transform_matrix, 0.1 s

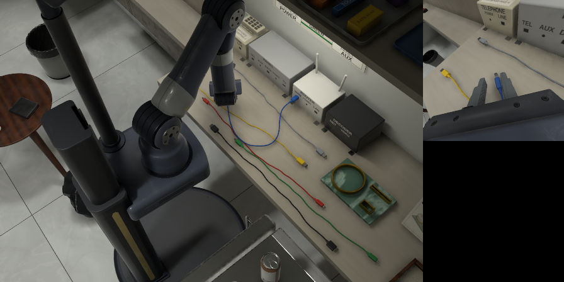R 414 204 48, 40 66 -64, 85 -52 -1, 32. Camera -165 -816 1418, 24 51 -83, 84 -54 -9
matrix: 0.338 0.852 0.399 0.414 0.541 -0.523 0.659 0.204 0.770 -0.007 -0.638 0.048; gripper: 0.032

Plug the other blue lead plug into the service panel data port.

matrix: 0.334 0.852 0.403 0.414 0.546 -0.523 0.655 0.204 0.769 0.001 -0.640 0.047
